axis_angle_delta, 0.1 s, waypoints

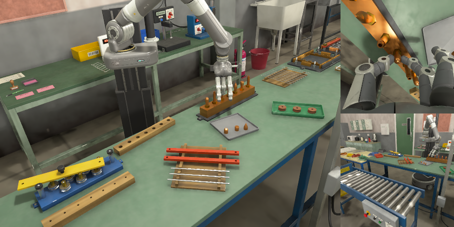R 206 520 115, 1 -1 -100, 100 -8 1, 13, tips 0 -19 175, 30 94 176, 0 18 177, -30 99 175. Base. Camera 1590 191 801, -87 2 -50, 7 99 -9

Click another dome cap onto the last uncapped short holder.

position: 0.0 0.0 0.1; gripper: 1.8; thumb: 0.0 -0.4 0.0; index: 0.0 0.0 0.0; middle: 0.0 0.3 0.0; ring: 0.0 0.0 0.0
base: 0.0 0.0 0.0
